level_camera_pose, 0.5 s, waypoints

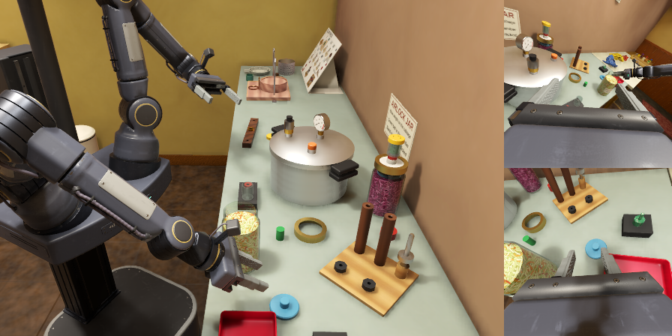R 14 618 576, 74 65 20, 20 7 -98, 49. L -87 424 1106, 61 25 -75, -69 -29 -66, 110. Base. Camera 723, 0 52 86, 100 0 0
R504655394574565520520507402049 L478606526561525425431471434110 B500500500

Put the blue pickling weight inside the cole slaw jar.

R516666393570571512516500401049
